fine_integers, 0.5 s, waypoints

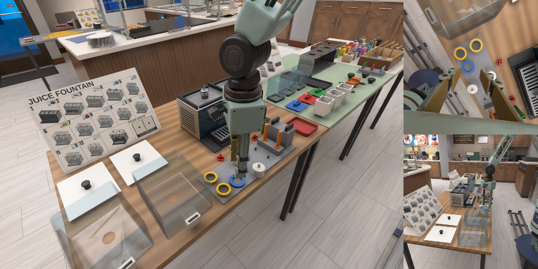R 646 -177 88, 0 -1 -100, 51 -86 1, 62. Base. Camera 518 269 558, 39 -69 -61, -89 -45 -6
64636,-17720,8750,30160,8336,-26,6205,0,0,0

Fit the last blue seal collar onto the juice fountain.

64268,-16757,7558,30265,8562,12,6205,0,-3,1
